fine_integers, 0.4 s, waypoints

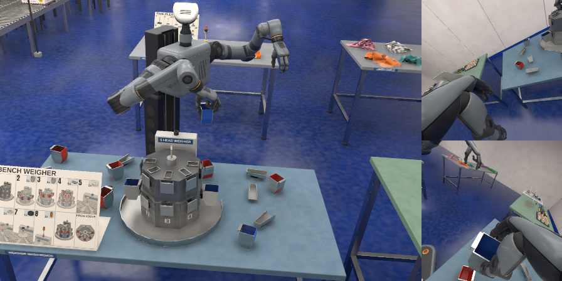R 389 -292 1099, -15 14 -98, 71 70 0, 47, tips 16 14 124, 26 77 125, 6 77 125, -14 43 56. L 469 282 1154, 1 1 -100, -86 51 0, 69, tips 17 -4 124, 27 -89 125, 6 -89 125, -13 -40 67. Base. Camera 1242 -1623 1865, -45 73 -51, 83 55 5
38858,-29161,109858,-11379,-27203,-1108,4652,1616,1404,12351,2628,7703,12479,560,7708,12508,-1359,4310,5617,46943,28163,115400,-15541,27190,93,6913,1697,-359,12366,2743,-8919,12486,560,-8924,12459,-1312,-4046,6667,0,0,0

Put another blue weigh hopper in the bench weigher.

38871,-43526,113775,-16698,-24496,-1525,3173,1787,3494,11972,2537,6690,12266,560,6620,12255,-1348,4314,5609,46908,28111,115431,-15538,27183,99,6943,1712,-375,12357,2764,-8889,12485,560,-8894,12462,-1316,-4045,6677,1,0,-2
